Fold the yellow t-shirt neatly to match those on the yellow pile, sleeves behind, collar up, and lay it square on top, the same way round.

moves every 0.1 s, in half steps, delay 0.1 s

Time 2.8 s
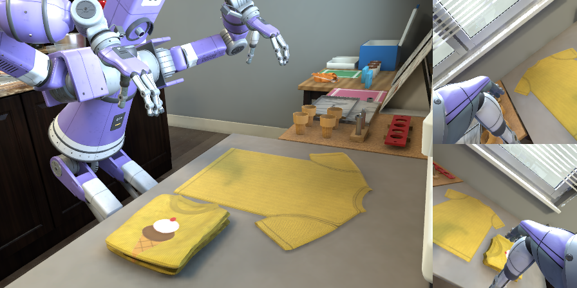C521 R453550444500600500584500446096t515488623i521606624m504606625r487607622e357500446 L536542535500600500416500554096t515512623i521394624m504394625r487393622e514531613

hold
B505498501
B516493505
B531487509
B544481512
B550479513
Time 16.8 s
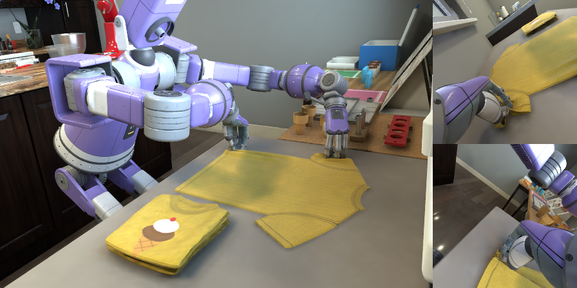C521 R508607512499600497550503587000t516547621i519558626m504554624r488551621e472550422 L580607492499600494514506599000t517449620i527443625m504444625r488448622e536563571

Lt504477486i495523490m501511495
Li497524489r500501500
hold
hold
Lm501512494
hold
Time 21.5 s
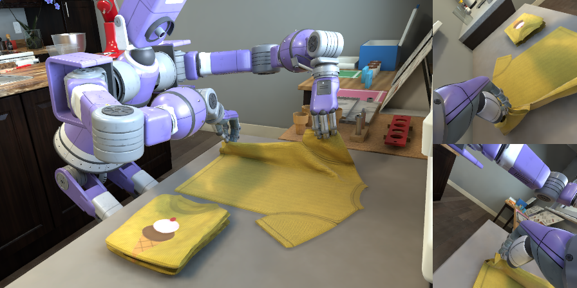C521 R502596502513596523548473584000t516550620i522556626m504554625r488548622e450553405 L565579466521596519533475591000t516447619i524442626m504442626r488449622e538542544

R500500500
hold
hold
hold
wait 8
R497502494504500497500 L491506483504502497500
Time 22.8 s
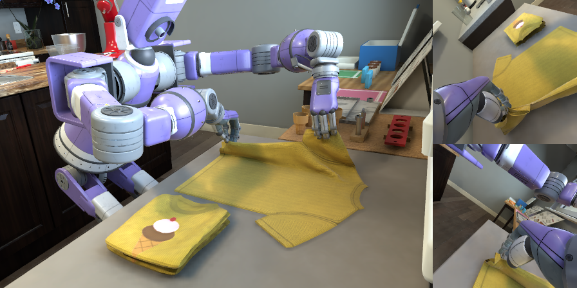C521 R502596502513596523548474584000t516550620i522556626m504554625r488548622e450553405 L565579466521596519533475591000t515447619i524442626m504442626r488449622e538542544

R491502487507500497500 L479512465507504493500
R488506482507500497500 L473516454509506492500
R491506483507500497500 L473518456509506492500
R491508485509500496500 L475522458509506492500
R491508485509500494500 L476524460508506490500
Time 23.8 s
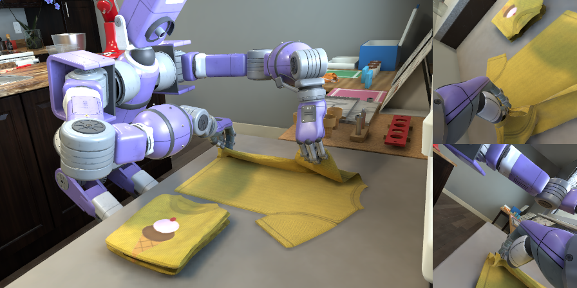C521 R498599496520591535546460579000t516550620i522556626m504554625r488548622e436558400 L555589449535589529535459584000t515447619i524442626m504442626r488449622e532544525

R494512489507500497500 L485532474508506490500e483502467
R494512491507500497500 L488532478506504491500
R497512493507500497500 L488532482506504491500
R497512494509500494500 L489534486508504490500
R497512494507500497500 L492532489508506490500
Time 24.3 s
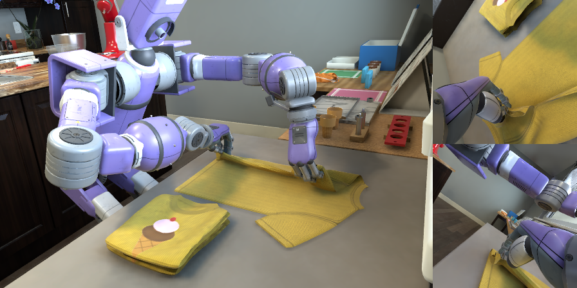C521 R497602494524588542544452576000t516550620i522556626m504554625r488548622e430561398 L551598443544584533535450579000t515447619i524442626m504442626r488449622e528545516

R497508496506500497500e492504500 L495520493
Re498498500
hold
hold
hold
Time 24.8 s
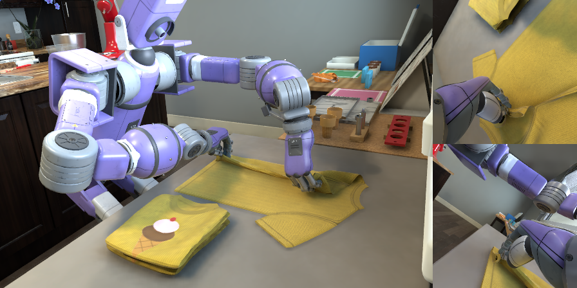C521 R497603493526585545542448574000t516550620i522556626m504554625r488548622e428563398 L550602441548580535535446576000t515447619i524442626m504442626r488449622e526547513

R502500502 L505500503
R503498506 L508498509
R503498507 L511498512
R503500507 L511498512
R503500507 L511500512502500500500
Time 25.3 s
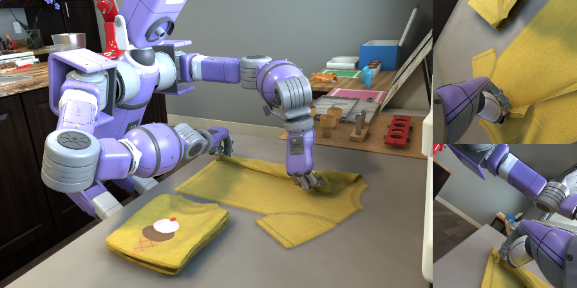C521 R497603494526585545543448574000t516550620i522556626m504554625r488548622e429563398 L552602443548580535535446576000t515447619i524442626m504442626r488449622e527547515

R503500506 L511504512502500498500
R503504506502500498500 L509508513504500497500
R503506506504502497500 L508512511504502497500
R503506504 L508512509503502495500
R500506502502500500500 L505512507
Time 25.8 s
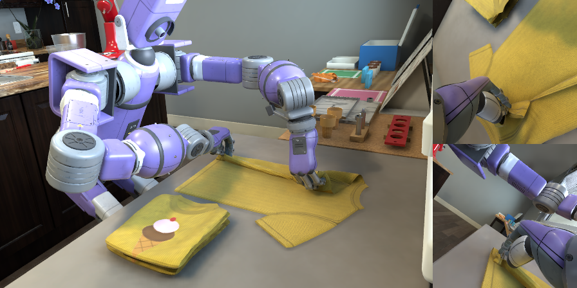C521 R498604496527585546542447573000t516550620i522555626m504554625r488548622e430564399 L554603446550579536534444575000t515447619i524442626m504442626r488449622e528548517

R500504502 L503508506
hold
hold
hold
R500496500498500500500 L502488502498498502500
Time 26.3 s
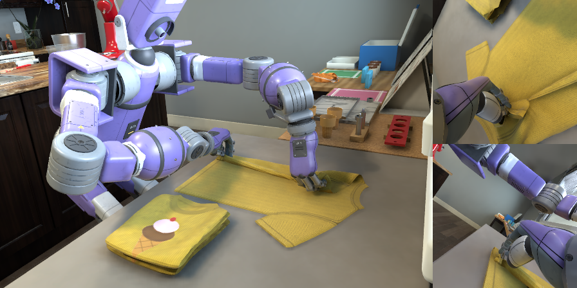C521 R498605496527584547542446573000t516550620i522555626m504554625r488548622e430564399 L555604447551578536534443575000t515447619i524442626m504442626r488449622e528548518

R500492502496500503500 L505476503495498507500
R501490504494500503500 L507464507492496510500
R501490504493500503500 L508460511492494512500
R503488506491500506500 L511456514490494512500
R503486506491500506500 L514460518489494514500
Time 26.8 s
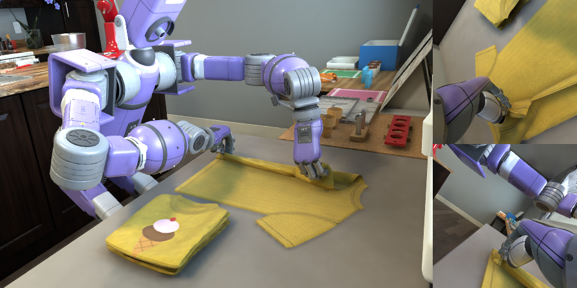C521 R498603497525587543543450575000t516550620i522556626m504554625r488548622e432562399 L556597448544583534535450579000t515447619i524442626m504442626r488449622e530546520

R504486509491498506500e525482503 L519460525489494514500e515484536
R504488511489500506500 L520460531489494514500e516484542
R507490515489500506500 L523462536487494515500e517490548
R507490515489500506500 L526470540487494515500
R509492515489500506500 L526478540488494512500
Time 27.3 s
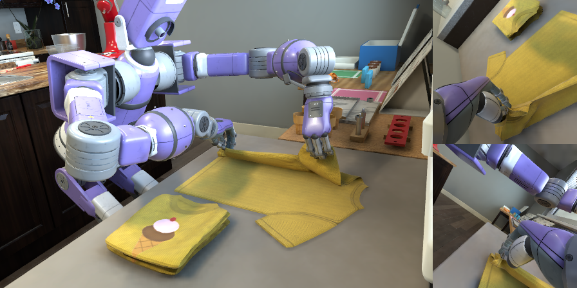C521 R500600499520592535546460579000t516550620i522556626m504554625r488548622e439559401 L561587456531592525537464586000t515447619i524442626m504442626r488449622e534543530

R507494513491500506500 L521486537492494510500
R506494511491500504500 L518490531493494507500
R506496511493500503500 L518492529493494507500
R506498509494500503500 L517496525493494505500
R503500507494500503500 L512498522495496505500
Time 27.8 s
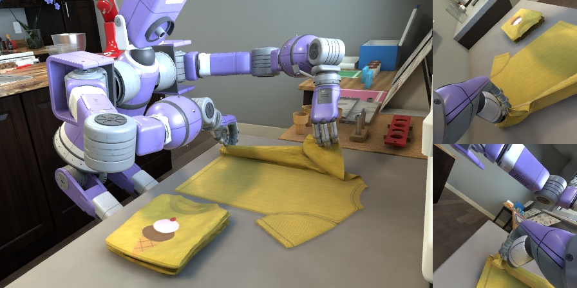C521 R501599502516595527547469582000t516550620i522556626m504554625r488548622e447556403 L566584464522596520534474590000t515447619i524442626m504442626r488449622e537544540

R503500504 L506498511
R500500502 L503500504
hold
hold
hold
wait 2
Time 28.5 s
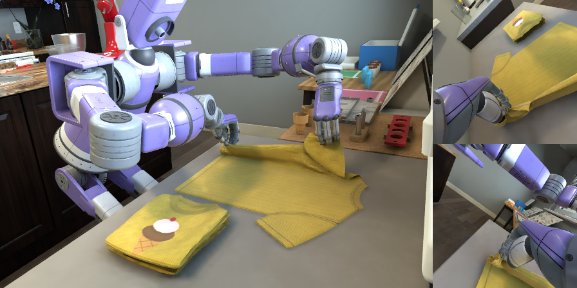C521 R502598503515596525548471583000t516550620i522556626m504554625r488548622e449556405 L567584466520596518534476591000t515447619i524442626m504442626r488449622e538545543

hold
R500502498502500500500 L495502493504502497500
R497502494506500497500 L491506485507502495500
R494504491507500497500 L488512478509504492500
R494506491507500497500 L485516474510506490500
R494508489509500494500 L482518473514508487500
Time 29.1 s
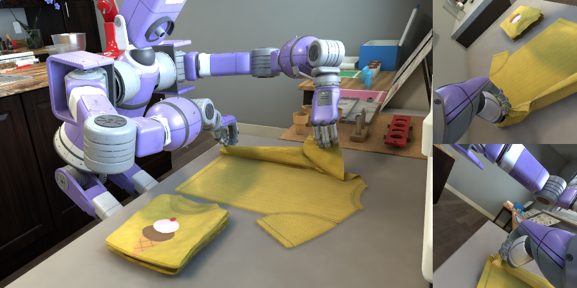C521 R501599502516594529547467582000t516550620i522556626m504554625r488548622e446557403 L565585463525594522535470589000t515447619i524442626m504442626r488449622e537544540

R494508489511500494500 L482520471515506485500
R493508487511500494500 L480526469513506485500e488492462
R494508489511500494500 L480530469513506485500
R494510489511500494500 L482532469513506485500
R492510489513500493500 L480536469513506485500
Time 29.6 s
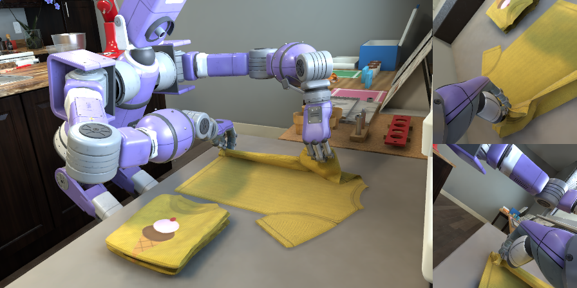C521 R499601499522590539545456578000t516550620i522556626m504554625r488548622e437561400 L560593455540586533534453581000t515447619i524442626m504442626r488449622e533543527

R493510487511500494500 L482534471511504486500
R494510489509500494500 L485534474511504486500
R494508491507500497500 L488530478512504488500
R497510493507500497500m501488494e487500494 L486530480512504488500
R499508494507500497500e489504496 L489524484510504490500
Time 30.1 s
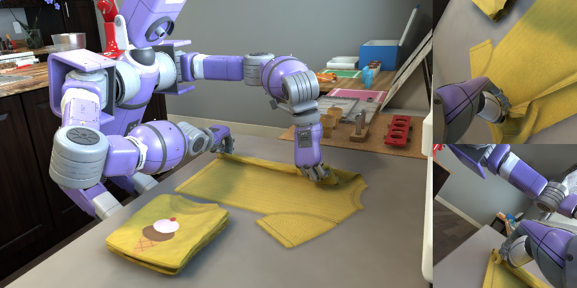C521 R498603497526585546543448574000t516550620i522555626m504554625r488548622e432561399 L557600449550577540531441575000t515447619i524442626m504442626r488449622e529546519

R499506494506500497500 L491522487507502493500
L496512491503502495500
R498502500
L500500500
hold
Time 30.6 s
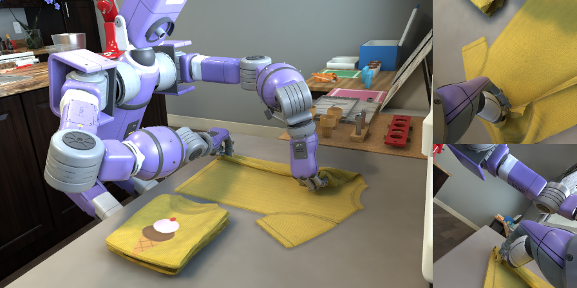C521 R498604496527583548542445572000t516550620i522555626m503553625r488548622e430563399 L556603447554573542529436571000t515447619i524442626m504442626r488449622e526547514

hold
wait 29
L497500496
R500500498 L493500493
L490500490
R498500498 L488500490
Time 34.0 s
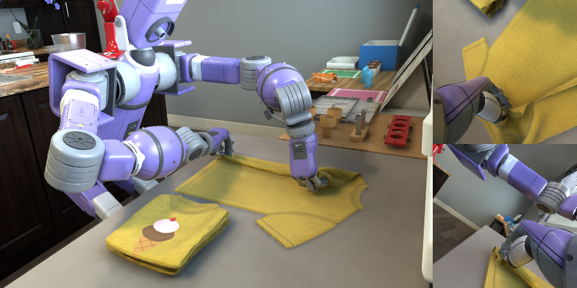C521 R498604496527583548542445572000t516550620i522555626m503553625r488548622e430563399 L555603446554573542530437571000t515447619i524442626m504441626r488449622e526547513

R498500498 L490500490
L490500492
hold
hold
hold
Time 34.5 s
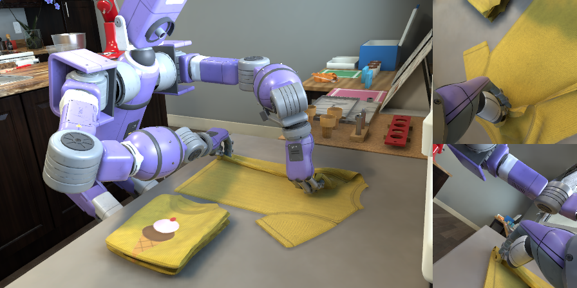C521 R497604496527583548542445572000t516550620i522555626m503553625r488548622e429563399 L553603444554573542530437571000t515447619i524442626m504441626r488449622e525548512

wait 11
R500500498498500500500t504525485m502489494 L500498498500500502500t504479487
R499498496496500501500t503516492i498483492m502493496r500502500 L499496496499500504500t503488494i496517493m501510495r500498500
R497496494496500503500t500497501i499496498m501501499r500508500 L497496494497500505500t501507502i497506497m500503497r499494500
R497498494494500503500t499488504i499501499m500503500 L497498494495500505500t500517505i497501499m500501499r500493500
R497498496494500503500t499479504i500507499m500509500r500508499 L497498496497502505500t501524506i498496500m500496499r500491500
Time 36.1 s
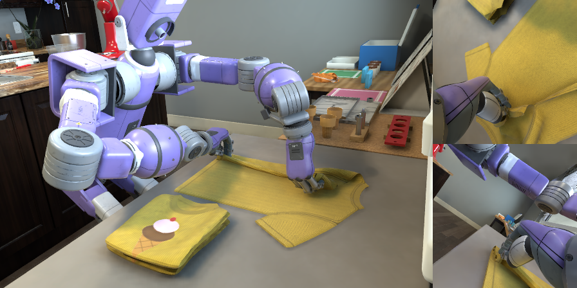C521 R497604495527584547542446573000t516550620i522556626m504554625r488551622e430561398 L552603444553574541531438572000t515447619i523441626m504441626r488447622e524547511

R497498496494500503500t499483504i500503500m500504500r500504500 L499496496497502505500t502521505i498499499m500499499r500496500
R497498496494500503500t500488501i500507500m500506500r500508500 L499496496497502505500t501514502i499493500m500493500r500493500
R499498496494500503500t500498500i499502500m500502500r500505500 L497498494497502505500t500502500i500498500m500499500r500498500
R497498496496500503500t500495500i500508500m500507500r500509500e504484499 L497498494497502505500t499504499i500493500m500494500r500493500
R497498496496500503500t500495500m500506500r500507500e502484498 L497498496497500505500m500495500
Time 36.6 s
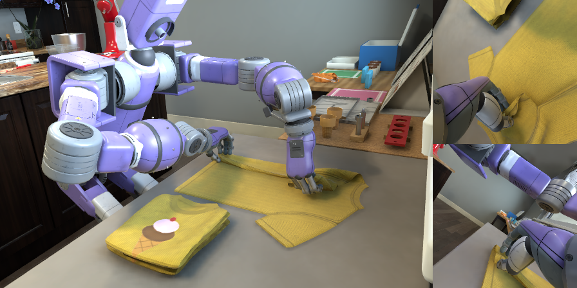C521 R496604494524587542544451576017t515530625i521562625m504562625r488562621e431558398 L552602442550578538535442573021t516472625i520437625m504436625r488437622e525548512

L500498498496500503500i500496500r500495500
R500500498i500502500
hold
hold
R498500498494500503500i500501500m500501500 L497500496495502505500i500499500
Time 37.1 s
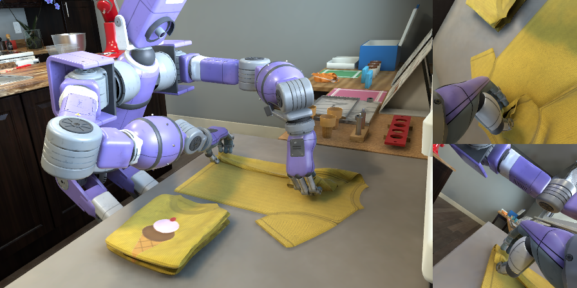C521 R496603493523588541544453576028t515525625i521568625m504568625r488569621e431556398 L551602442548580536536444574028t515475624i521432625m504431625r488431622e525548512

R497498496489500506500t500499500r500501500 L497500493489504508500t500501501m500499500r500499500
R497498493485500509500i500501500 L496500491486504511500
R494500489483500509500t500498500i500501500m500501500r500502500 L494498489482504514500t500501500i500499500m500499500r500499500
R491500485480500510500i500501500m500501500r500501500 L491500485481504516500r500499500
R490498482480500512500i500501500m500501500r500501500 L490500482479506516500t500501500i500499500m500499500
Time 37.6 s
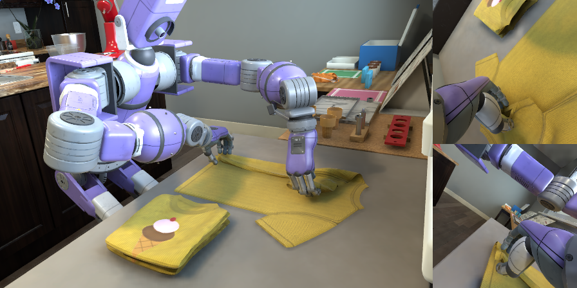C521 R495603491518593532547463580030t515525624i521569625m504569625r488570621e432553398 L550602439543586527543455578030t515476625i521431625m504430625r488430622e527550515

R488498478480500512500 L488500478479504516500e507510513
R485500476482502512500 L483500477479502516500
R482500471482504512500 L480500471478502514500
R481500465482504512500 L480502469478500514500
R480498459483504509500 L482500471478498514500
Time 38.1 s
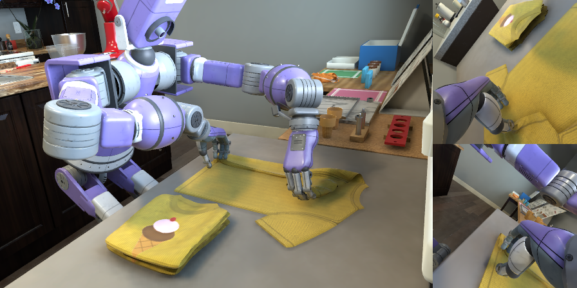C521 R490603483507599513551485584032t515523624i521570625m504570625r487571621e432546397 L545603432529595506551479584032t514477625i521430625m504430625r488429622e528555518

R481494455485506509500 L483496475480498512500
R484482450489510506500 L482486481485498509500
R488466447493512505500e450474493 L481474485489496506500
R489454445495512505500e446470494 L482464491493496505500
R492446447494512503500 L483458497493496503500e511484512
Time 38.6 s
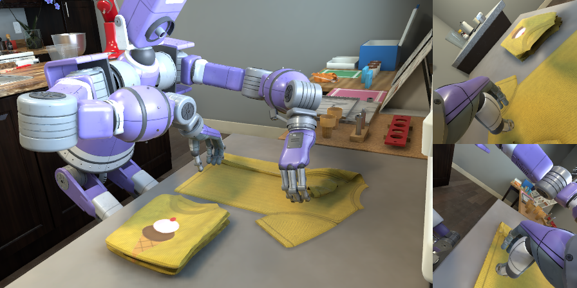C521 R486598470502600503558496581032t515523624i521570625m504570625r487571621e420540395 L540599426520598493549496587032t514477625i521430625m504430625r488429622e529556520

R494446450494510503500 L486458501494496503500
R496452456496508503500 L486458501494496503500
R499472472 L492480500
L498492498
L500500500
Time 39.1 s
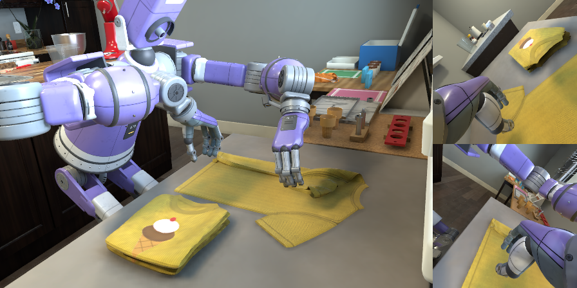C521 R484588460500600500564500577032t515523624i521570625m504570625r487571621e411537395 L537590425518598490547500588032t514477625i521430625m504430625r488429622e531553522

hold
R497500496 L501500504
R492494479500502500500 L501494518500500502500
R486488460 L501486536501498504500
R483484444500504500500 L497482549501498504500
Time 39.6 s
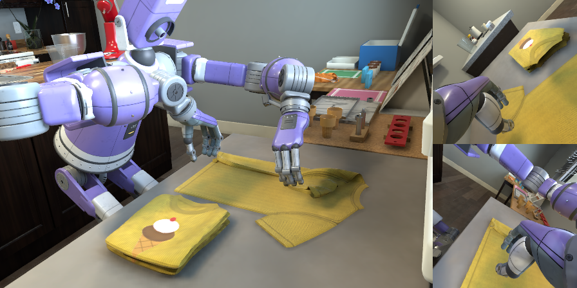C521 R484587458500600500564500577032t515523624i521570625m504570625r487571621e410537395 L537590427518598490547501588032t514477625i521430625m504430625r488429622e531553523

R483484436500504500500 L497482556503498506500
R486482429498504500500 L493482558503498506500
R490482427498504500500i500501500m500501500 L489482559503498506500
R494484426500506500500 L483484558503496507500
R498488427500506502500 L476486554503496507500e512490549
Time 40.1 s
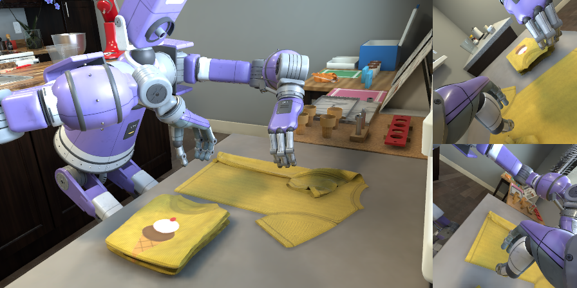C521 R480582439500600500567500574032t515523624i521570625m504570625r487571621e395541397 L535584443513599492545501590032t514477625i521430625m504430625r488429622e537553540

R505490430498506502500 L464490548505498507500
R514492434498506500500 L455494541505498507500
R524496436500506500500 L441500540503500507500
R535500438500506500500e527492495 L430504540503502507500
R549504436498506500500e539486492 L420506538505504507500e501500516
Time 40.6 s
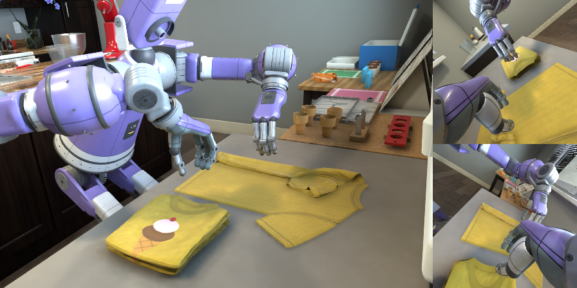C521 R482580423500600500571500571033t515523624i521571625m504571625r487571621e395541397 L524583454508600495543501590032t514477625i521430625m504430625r488429622e538552548

R556506432498506500500 L414506537505504507500e501502516
R562506433498506500500 L413508533503504507500e502504510
R565506436500506500500 L416506529503504507500e500502502
R562510443500506500500 L424510519505504507500e498504488
R558510452498506498500 L436510506503504506500e496504478
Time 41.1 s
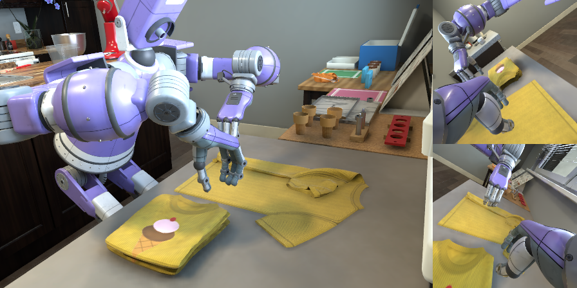C521 R497581406499600501574500567033t515523624i521571625m504571625r487571621e409539395 L502584463502600499546500589032t514477625i521430625m504430625r488429622e539553552

R557518467499506496500 L438516494502504502500e498504470
R557524479 L438520484502504500500
R559530490501504496500 L436524474
R559534501501504496500 L439526467502502500500
R554540506501504496500 L445528468502502500500
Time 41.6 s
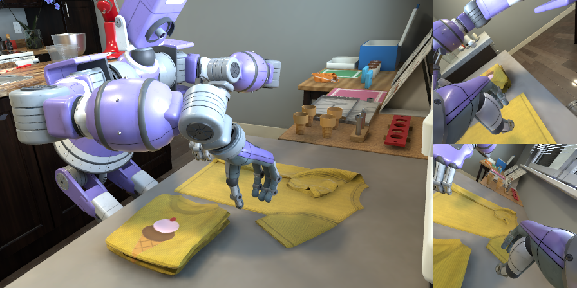C521 R512586397501600502577498564033t515523624i521571625m504571625r487571621e424540396 L485589461501600501548499588032t514477625i521430625m504430625r488429622e537554543

R549540509503502495500 L453530468502502500500
R536538507 L464530474502502500500
R525534505502502498500 L476526480
R515528505 L485524485
R511526504e509504504 L490522490
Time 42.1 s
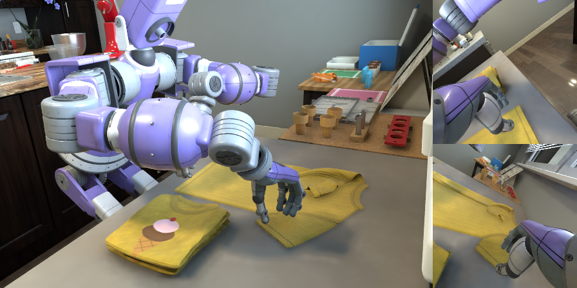C521 R523596399504600504578495562033t515523624i521571625m504571625r487571621e434545398 L474596454502600503550496587032t514477625i521430625m504430625r488429622e533558530

R506522501500500498500 L493522493
R504520501 L495520495
R502520502 L497520494
R502514502 L499516496
R500510500 L500510500
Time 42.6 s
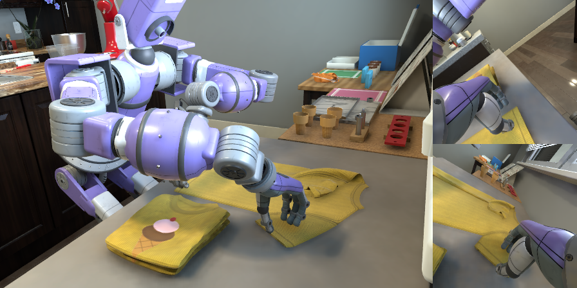C521 R525602400505600504578494562033t515523624i521571625m504571625r487571621e436547398 L472602452502600503550497587032t514477625i521430625m504430625r488429622e532561528

hold
R500500500
hold
hold
R500504500 L500504500
R500510500 L500510500
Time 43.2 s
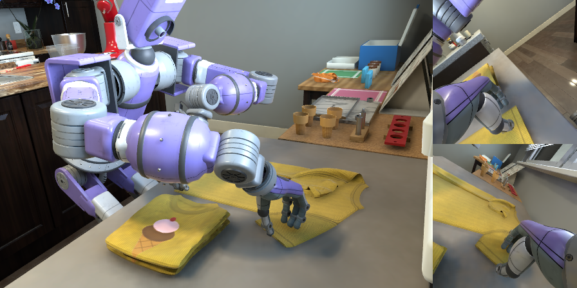C521 R525603400505600504578494562033t515523624i521571625m504571625r487571621e436547398 L472603452502600503550497587032t514477625i521430625m504430625r488429622e532562528

R500514500 L500514500
R500516500 L500516500
R500514500 L500514500
R500514500 L500512500
L500508500
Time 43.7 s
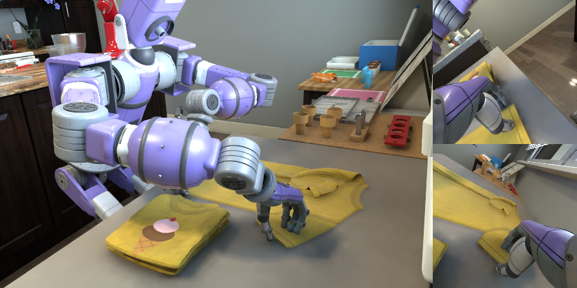C521 R525607400505600504578494562033t515523624i521571625m504571625r487571621e436549399 L472607452502600503550497587032t514477625i521430625m504430625r488429622e531564529

hold
Lt501500500i500499500
hold
Rt500501500i500498500m500498500r500499500 Lt501499500r500502500
R500508500t500504500m500499500r500495500 L502502502t501498500i500501500m500502500r500501500
R502508502t501509498i500496499m500498499 L503502504t501497500i500502500m500503500r500503500
R505508503t501515497i499493499m500496499r500496500 L503502504t501496499i500501500m500501500r500504500
Rr500498500 L503502504t501492498i500504499m500502499r500505500
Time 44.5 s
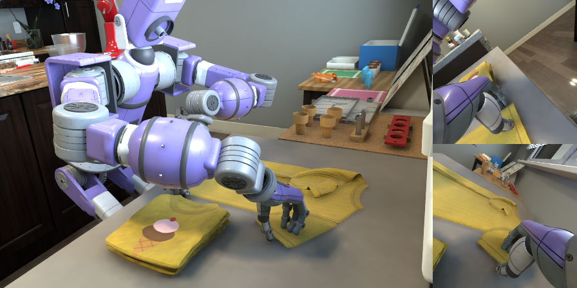C521 R526607400504600503579494562027t515527624i521568625m504569625r488567621e437549399 L472607452502600503550497587029t515475624i521431625m504432625r488432622e531564529

R503506504t501513496i500493498m500496499r500498500 L503502506t501486497i500507499m500503499
R502504502t501509497i500494498m500496499r500497500 L503502506t501484496i500509498m500504499
R502504502i500495499r500497500 L503502504m500504499r500501500
R503502504t500503500 L503500504t501492498i500505499m500504499r500503500
R503502504t500502500i500497500m500498500r500498500 L503500504i500504499
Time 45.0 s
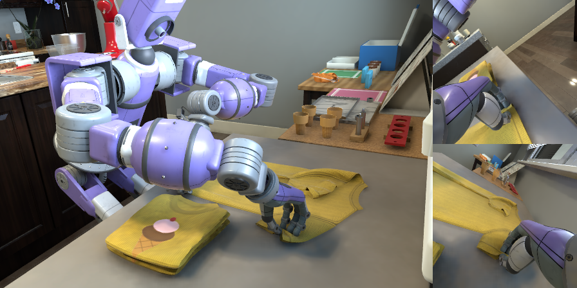C521 R527607401505600504578494562004t517543620i521560623m504563623r488563621e437550399 L473607453502600503550497587008t516460621i521439624m504435624r488436622e532565530

R503502504r500498500 L503500504t500496499i500505499m500503500r500503500
R505502503t500504499i500497499m500498500r500497500 L503500504t500496499m500503500r500503500
Rm500498500 L503500506i500504499
R503502504i500497500r500498500 Lt500496499i500504499m500502500r500502500
R503502504t500504499m500499501 L503502504t500495499i500505499m500502500r500502500
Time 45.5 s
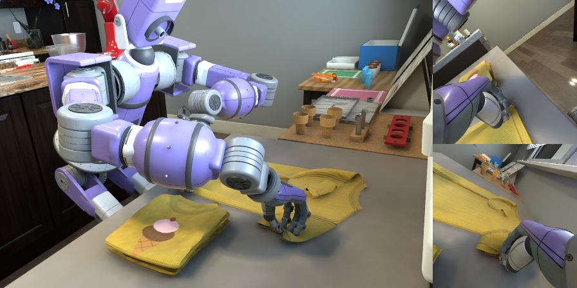C521 R527607401505600504578494562001t517543620i521558623m504560623r488560621e438550399 L474607455502600503550497587001t516456621i521441623m504440624r488440622e532564532

R505502503t500505499i500496500m500499501r500499500 L503502504
R505504503i500496499m500498500r500498500 L503500506t500495498i499506499m500502500r500502500
Rt500507498i500495499m500498500 Lt500494498m500503500r500502500
Rm500498500r500498500 Li499507498r500502500
R500504500i500494498 Lt501493498i500507498r500502500
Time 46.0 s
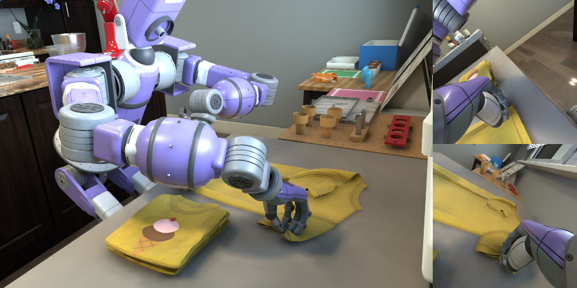C521 R528607402505600504578494562000t516543621i521557624m504558623r488557621e439550400 L474607456502600503550497587000t516456621i520441624m504442624r488443622e533565533

Rt500508497m500498500r500498500 Lt501492497i500508498m501502499r500502500
Lm501503499
Ri499494498
Li500508497r500501500
Rt501509497 Lt501491497
Rm500499500 Lr500501500
Ri500493498r500499500
R500494500496498503500m500498500 L500498500498500500500i499508497m500503499
R503476504493496505500 L502490502494500503500r500501500
R506462509491494506500r500499500 L503486504491500506500i499509497
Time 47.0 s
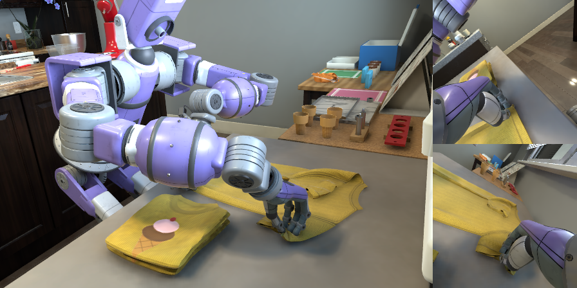C521 R528607402504600503578495562000t516544622i521557624m504556624r488554621e439549400 L474607456502600502550497587000t516456622i521442625m505444624r488446622e533564533

R507456513489492504500t501509496i499492497m500498499e513466504 L503484506491500506500
R507458517489492506500e516464507 L503484506491500504500t501491496e508498519
R512460518489492506500e520468508 L503486507491500504500e509496523
R512462522491492506500e525470511 L504486509491500506500
R516462528489492506500 L506486509491500506500
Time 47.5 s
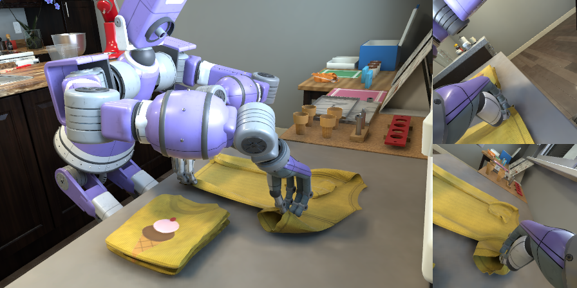C521 R530597405499600494574505567000t516543622i521557624m504555624r488553621e443541401 L475603457497600494550506587000t516456622i521442625m504444624r488447622e535565538

R516464531489492504500 L506486509491500506500
R519468533489492504500 L506490511491498506500
R521468537489492506500 L507488513491498506500
R522470539489492504500 L507490515491500506500
R522474541489492504500 L507490515491500506500
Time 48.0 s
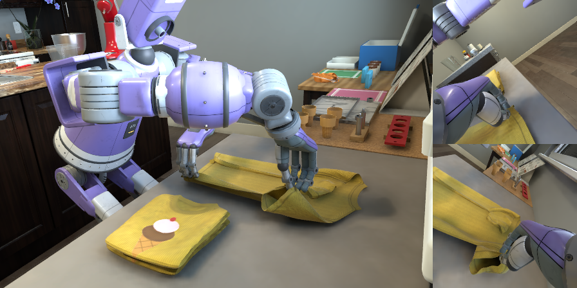C521 R534587413495598483568516571000t516543622i520557624m504555624r488553621e450534405 L476600459492599486548516586000t516456622i521442625m504444624r488447622e536566546

R522476541487494505500 L507492515491500504500
R519484533491496504500 L506494511494500503500
R509492517
hold
hold
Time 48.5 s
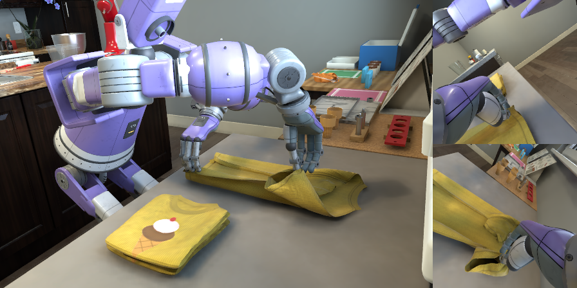C521 R539582421493596475564524573000t516543622i520557624m504555624r488553621e456530410 L478598462489597480548523585000t516456622i521442625m504444624r488447622e536567553

hold
hold
hold
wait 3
R510494518494496501500e513486514 L503498506496500501500
R519490537489494504500e530476529 L509496513493500503500
